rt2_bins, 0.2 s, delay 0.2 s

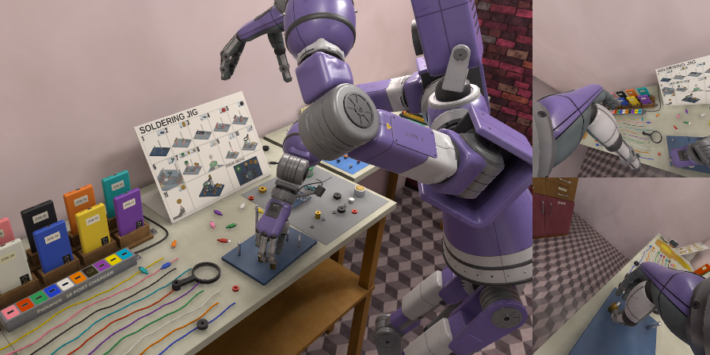R 422 70 53, 0 6 -100, 35 94 5, 28, tips 15 25 124, 24 68 125, 6 68 125, -10 40 66. L 465 111 541, 0 0 -100, -100 0 0, 96, tips 15 12 123, 21 -106 124, 4 -106 125, -13 -107 122. Base. Camera 281 1041 877, 14 -84 -52, -98 -19 3

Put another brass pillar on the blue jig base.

0 119 93 139 126 128 107 182 128 128 128 128 128 128 128 128 128 128 128 128 128 128 128 128 128 128 0 128 128 128 128 128 128 128 128 128 128 128 128 128 128 128
